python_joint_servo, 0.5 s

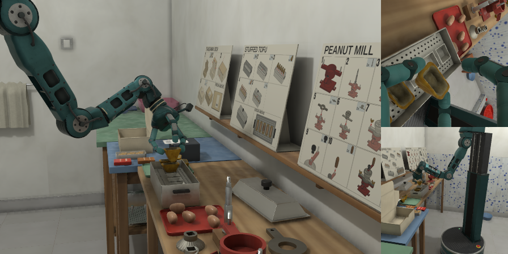R joints 9 21 97 -34 -90 146, 453 -231 954, -38 -67 -64, -91 15 39, 58, tips 0 -38 152, 31 18 152, -33 19 152. Torso joints 708. Base. Camera -483 -1101 1259, 75 64 -19, 65 -76 0
arm.servo_j([0.164, 0.369, 1.689, -0.585, -1.577, 2.551])
arm.gripper.move(0.058)
arm.move_thumb(0.000, -0.038, 0.152)
arm.move_index(0.031, 0.018, 0.152)
arm.move_middle(-0.033, 0.019, 0.152)
torso.move(0.708)
base.move(0.000, 0.000, 0.000)

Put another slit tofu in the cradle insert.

arm.servo_j([0.190, 0.384, 1.530, -0.632, -1.514, 2.711])
arm.gripper.move(0.055)
arm.move_thumb(0.000, -0.037, 0.152)
arm.move_index(0.031, 0.018, 0.151)
arm.move_middle(-0.030, 0.018, 0.152)
